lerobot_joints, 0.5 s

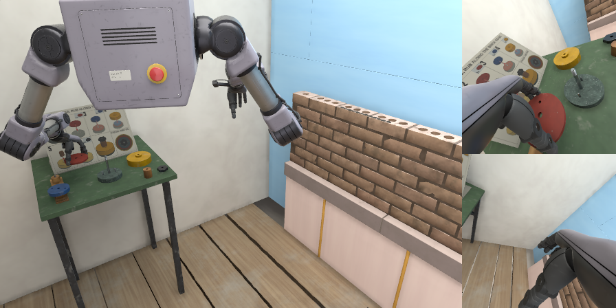R joints 4 31 126 -156 87 -162, 446 -250 1159, 4 -1 -100, 100 -2 4, 96, tips 15 -12 123, 26 105 124, 5 106 125, -16 106 122, -40 102 103. L joints -2 35 88 48 -52 -22, 463 464 970, 0 1 -100, -96 28 0, 93, tips 14 7 125, 25 -101 126, 5 -102 125, -12 -41 57, -27 -39 53. Torso joints 679. Base. Camera -888 -205 1607, 90 -2 -44, -4 -100 -4
{"right_j1.pos": 4.0, "right_j2.pos": 31.4, "right_j3.pos": 126.1, "right_j4.pos": -156.0, "right_j5.pos": 87.2, "right_j6.pos": -161.7, "right_grip.pos": 100, "right_thumb_x.pos": 15.0, "right_thumb_y.pos": -12.0, "right_thumb_z.pos": 123.1, "right_index_x.pos": 25.9, "right_index_y.pos": 105.4, "right_index_z.pos": 124.4, "right_middle_x.pos": 5.0, "right_middle_y.pos": 106.3, "right_middle_z.pos": 125.3, "right_ring_x.pos": -16.1, "right_ring_y.pos": 106.2, "right_ring_z.pos": 121.7, "right_little_x.pos": -39.7, "right_little_y.pos": 102.0, "right_little_z.pos": 103.2, "left_j1.pos": -1.7, "left_j2.pos": 35.4, "left_j3.pos": 88.4, "left_j4.pos": 47.9, "left_j5.pos": -52.1, "left_j6.pos": -22.2, "left_grip.pos": 97, "left_thumb_x.pos": 14.4, "left_thumb_y.pos": 6.9, "left_thumb_z.pos": 124.6, "left_index_x.pos": 25.5, "left_index_y.pos": -101.3, "left_index_z.pos": 125.7, "left_middle_x.pos": 5.0, "left_middle_y.pos": -101.8, "left_middle_z.pos": 125.2, "left_ring_x.pos": -11.6, "left_ring_y.pos": -41.3, "left_ring_z.pos": 56.9, "left_little_x.pos": -27.5, "left_little_y.pos": -38.9, "left_little_z.pos": 52.6, "t1.pos": 679.4, "forward.pos": 0.0, "left.pos": 0.0, "turn_left.pos": 0.0}

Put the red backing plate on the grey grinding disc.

{"right_j1.pos": 3.9, "right_j2.pos": 31.4, "right_j3.pos": 126.1, "right_j4.pos": -156.0, "right_j5.pos": 87.1, "right_j6.pos": -161.7, "right_grip.pos": 100, "right_thumb_x.pos": 15.0, "right_thumb_y.pos": -12.0, "right_thumb_z.pos": 123.1, "right_index_x.pos": 25.9, "right_index_y.pos": 105.4, "right_index_z.pos": 124.4, "right_middle_x.pos": 5.0, "right_middle_y.pos": 106.3, "right_middle_z.pos": 125.3, "right_ring_x.pos": -16.1, "right_ring_y.pos": 106.2, "right_ring_z.pos": 121.8, "right_little_x.pos": -39.7, "right_little_y.pos": 102.0, "right_little_z.pos": 103.2, "left_j1.pos": 3.3, "left_j2.pos": 26.8, "left_j3.pos": 94.1, "left_j4.pos": 49.3, "left_j5.pos": -67.1, "left_j6.pos": -38.9, "left_grip.pos": 82, "left_thumb_x.pos": 17.1, "left_thumb_y.pos": -21.2, "left_thumb_z.pos": 127.6, "left_index_x.pos": 24.5, "left_index_y.pos": -86.7, "left_index_z.pos": 128.4, "left_middle_x.pos": 5.0, "left_middle_y.pos": -88.0, "left_middle_z.pos": 126.1, "left_ring_x.pos": -11.7, "left_ring_y.pos": -42.8, "left_ring_z.pos": 55.6, "left_little_x.pos": -27.4, "left_little_y.pos": -39.6, "left_little_z.pos": 51.2, "t1.pos": 679.4, "forward.pos": 0.1, "left.pos": 0.3, "turn_left.pos": 0.0}
